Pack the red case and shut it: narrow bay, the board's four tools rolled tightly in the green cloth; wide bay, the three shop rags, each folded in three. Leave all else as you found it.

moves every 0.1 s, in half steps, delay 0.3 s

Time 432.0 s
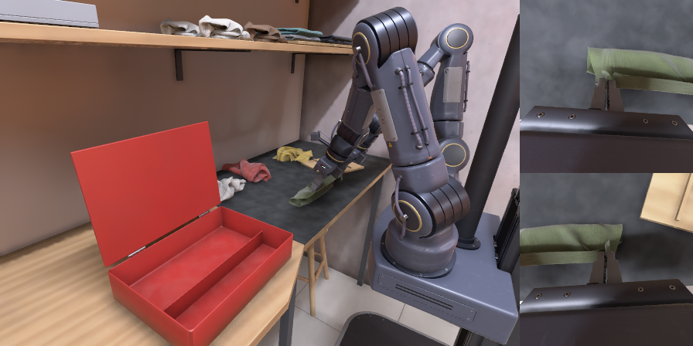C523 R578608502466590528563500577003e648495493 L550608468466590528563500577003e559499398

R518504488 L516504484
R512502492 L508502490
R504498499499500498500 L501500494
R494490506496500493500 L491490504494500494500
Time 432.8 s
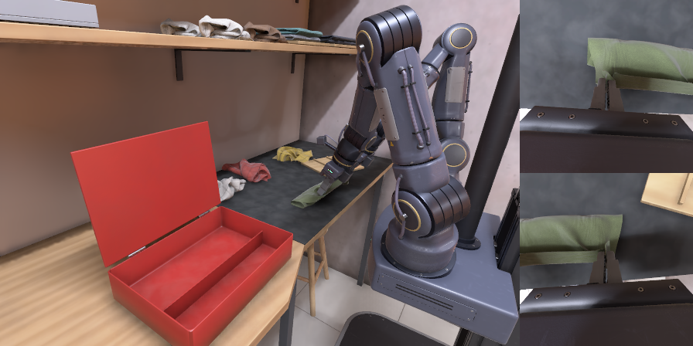C523 R582609499468591526563500578003e649495492 L553609464469591526564500577003e561498398

R455464537482500476500 L453464534480500477505
R449470542483500478500 L445470540483500478500
R445480544485500481500 L442480543484500480500
R443490548485500481500 L439490546483500482500
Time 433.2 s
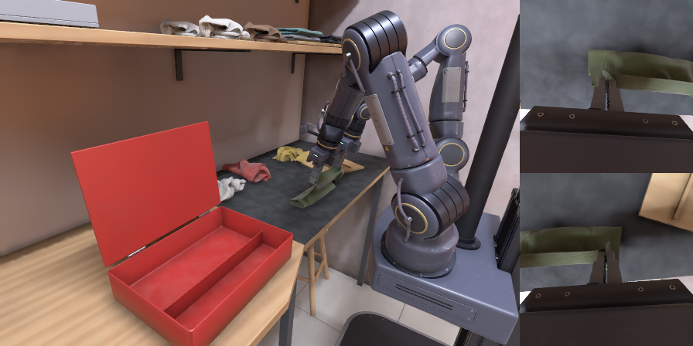C523 R575602505483597514564500577003e647496495 L546602470483597515564500577003e554501396

R439500553485500481500 L437500550483500482500
R441514552486500483500 L437514547486500483500
R443524548487500485500e414550544 L441522545487500485500
R448532545487500485500e416558544 L446532541488500486500
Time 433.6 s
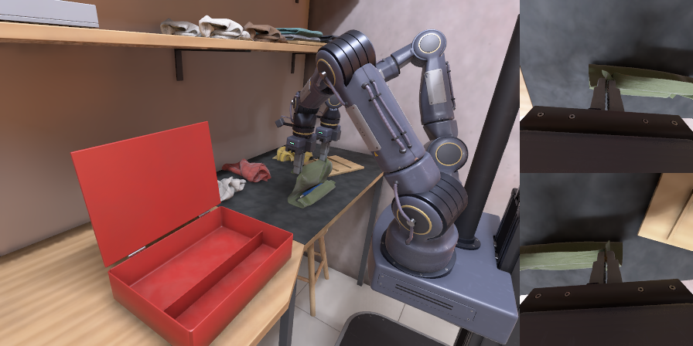C523 R563599515497600503564500577003e634499500 L534599480497600503564500577003e545508405

R453540541490500485500 L451540538488500489500
R459548535491500487500 L454548531488500489500
R464554532491500487500 L459552528491500489500
R470554527491500489500 L467554522491498489500
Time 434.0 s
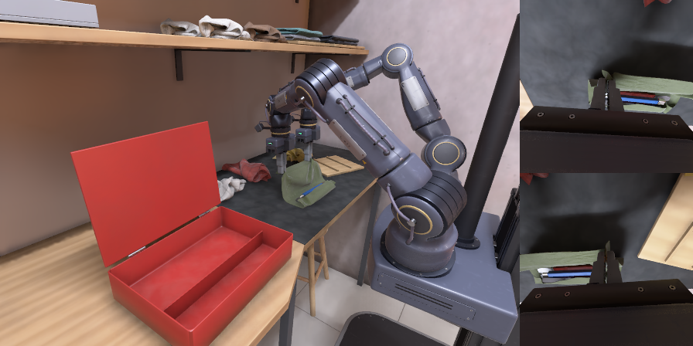C523 R551604525508599493564500577003e616509508 L523604490509599493564499577003e537522419

R477552520491500489500 L475552517492498491500
R486544514493500490500 L483546511493500493500
R491536508494500492500 L489536505494500494500
R493522507 L491522501495500496500
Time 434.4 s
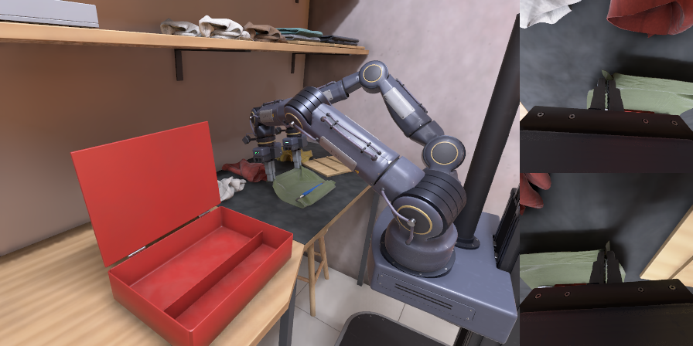C523 R543615531517598486564500577003e602522514 L515615496518597486563500578003e533538431

R493512507 L492510498
R494506506 L494506499
R499506503502498499510 L496506498501500502510
R503504505502498499507 L497504495500500500507
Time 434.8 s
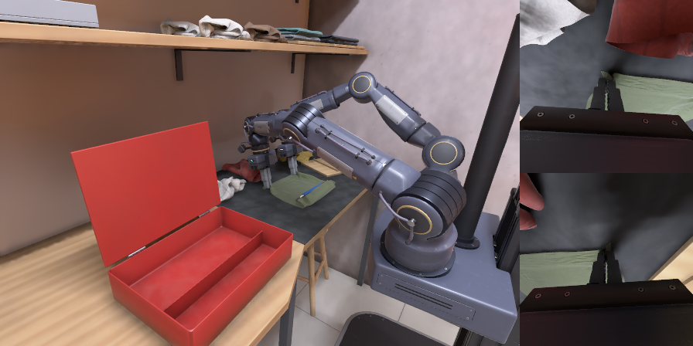C523 R541621532521596482564500577003e595531517 L513622498521596483563500578003e532548438

R506502506500500500517 L494500492500500500517
R507502507 L493500490
R508502509502500499520 L493500490499500503527
R507502507 L496500491
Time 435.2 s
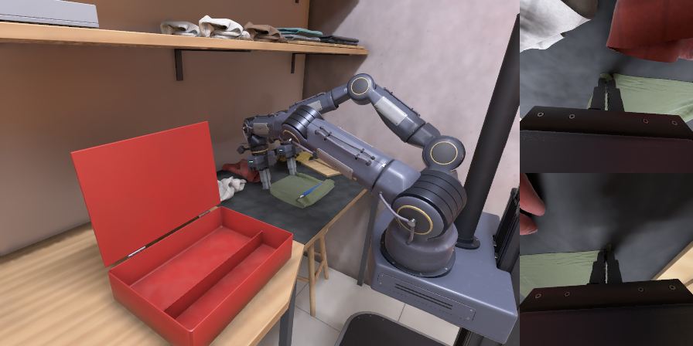C523 R540623533521596482563500578003e594533517 L512623498522596483563500577003e532550438

R506502506500500500516 L496500491500500500530
R505502504 L497500492
R504500502 L498498494
R507488503502500503500 L500486493502500503500
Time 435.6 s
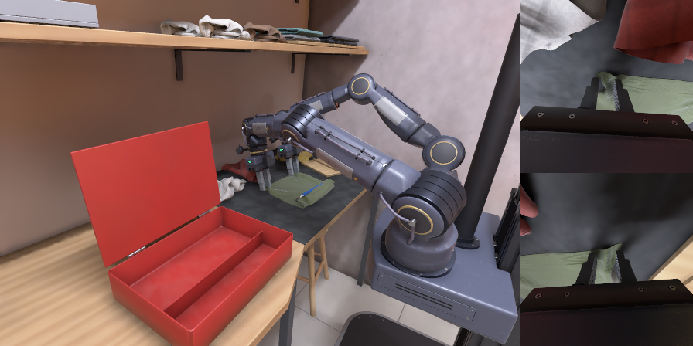C523 R541623535521596483563500577037e595533518 L510623496521596483563500577030e532549437

R506474501506500506500 L501472494504500507500e497474481
R505462497507500507500 L504462495506500508500e499468477
R504464495507500507500 L504464495507500507500
R503478498503500505500 L503478498
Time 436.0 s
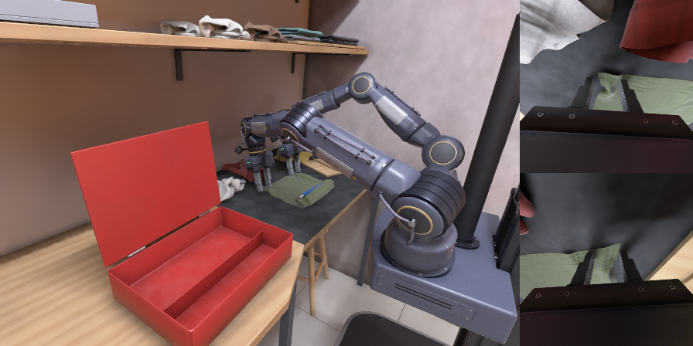C523 R542621536520597483564500577040e596532518 L510621495520597483563500577040e531548436

R502492499 L502492499
hold
hold
hold
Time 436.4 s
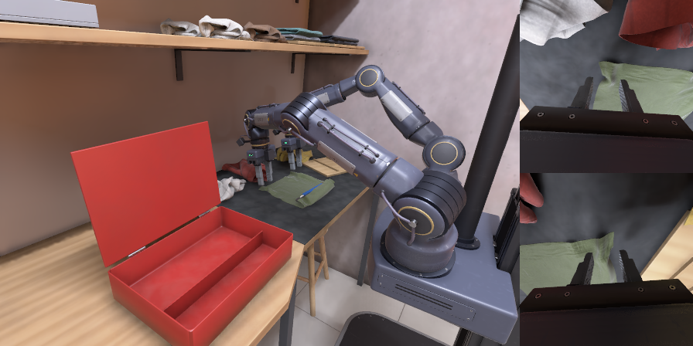C523 R543616536516598487563500577040e600526516 L510616495516598487563500577040e531541432

hold
R513484469504500507497 L510490469507510503500
R526468442509500511495 L521482438514518507500
R534456424512500514500 L527474419518522509500
R532462430511500512500 L528478423516524509500
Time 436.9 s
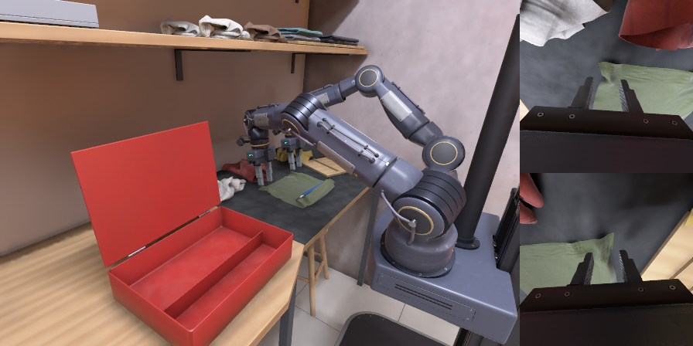C523 R543616536516598487563500577040e600526516 L510616495516598487564500577040e531541432

R532464433511500512500 L526480424516524509500
R530466429511500512496 L528480423516524509500
R526472427509500513500 L528480423514524510500
R522482422509500513500 L528478423514524510500
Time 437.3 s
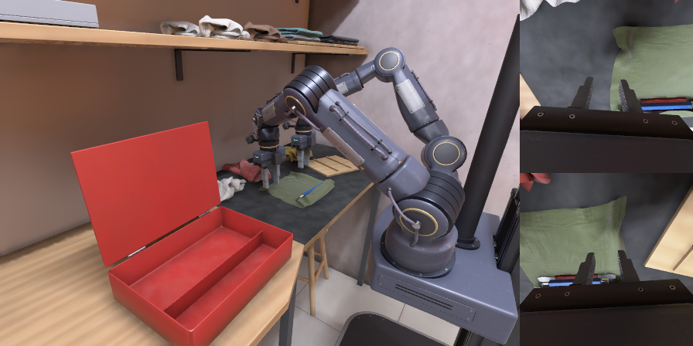C523 R549608521507600495563500577035e611512509 L516612479508600497576496565040e530525413

R519494420512502514500 L526478424512524511500
R511504420512502514500 L525480426512522511500
R511508420512502514500 L525480426512522511500
R511510423511502512500 L525480430511522512500
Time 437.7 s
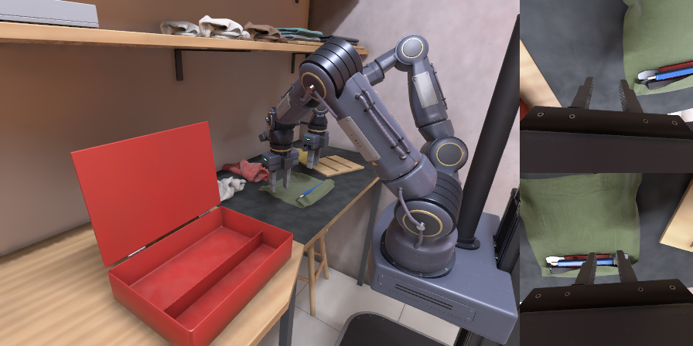C523 R554603506497600503564500577031e621503501 L521607463501600507586496551040e535513394

R507506449506500508500 L518486454506514508500
R504502481 L508494483502506503500
L500500500
R501498502500500500500
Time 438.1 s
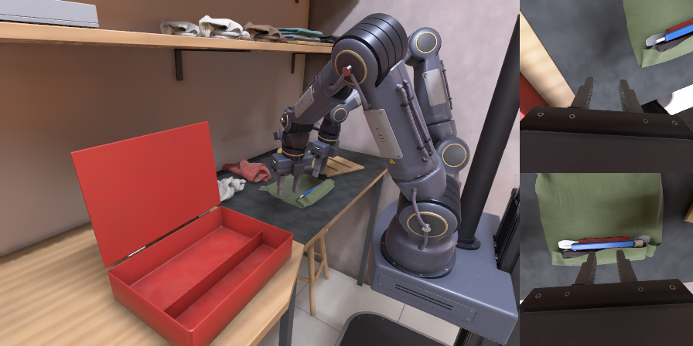C523 R557605489488599511565499576031e624499492 L526603448494599516593500536040e546505377

hold
hold
hold
hold
